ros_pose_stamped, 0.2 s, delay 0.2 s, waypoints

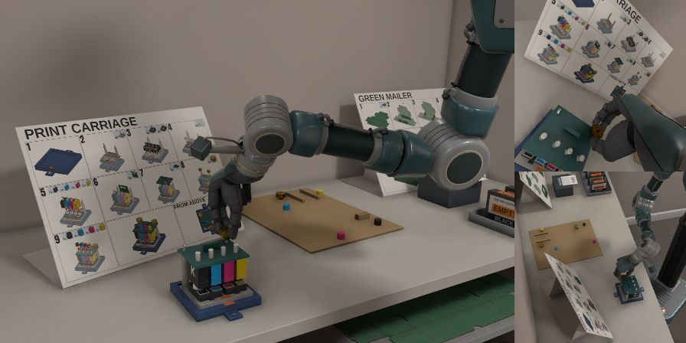R 476 -65 108, 0 -1 -100, 83 -56 1, 15, tips 14 30 124, 24 61 125, 7 60 125, -10 43 56, -22 42 51. Base. Camera 53 692 445, 42 -87 -26, -90 -44 1
pose: {position: {x: 0.4758, y: -0.0651, z: 0.1080}, orientation: {x: 0.882, y: 0.471, z: 0.000, w: 0.004}}
gripper: {position: 0.0150}
thumb: {thumb_x: 0.0141, thumb_y: 0.0302, thumb_z: 0.1239}
index: {index_x: 0.0241, index_y: 0.0609, index_z: 0.1254}
middle: {middle_x: 0.0067, middle_y: 0.0595, middle_z: 0.1252}
ring: {ring_x: -0.0103, ring_y: 0.0429, ring_z: 0.0559}
little: {little_x: -0.0221, little_y: 0.0421, little_z: 0.0510}
base: {forward: 0.0000, left: 0.0000, turn_left: 0.000}

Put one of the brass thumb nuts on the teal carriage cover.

pose: {position: {x: 0.4761, y: -0.0654, z: 0.1052}, orientation: {x: 0.879, y: 0.476, z: 0.000, w: 0.002}}
gripper: {position: 0.0001}
thumb: {thumb_x: 0.0157, thumb_y: 0.0486, thumb_z: 0.1179}
index: {index_x: 0.0224, index_y: 0.0525, index_z: 0.1228}
middle: {middle_x: 0.0057, middle_y: 0.0494, middle_z: 0.1204}
ring: {ring_x: -0.0106, ring_y: 0.0425, ring_z: 0.0556}
little: {little_x: -0.0213, little_y: 0.0410, little_z: 0.0522}
base: {forward: -0.0002, left: -0.0001, turn_left: 0.000}
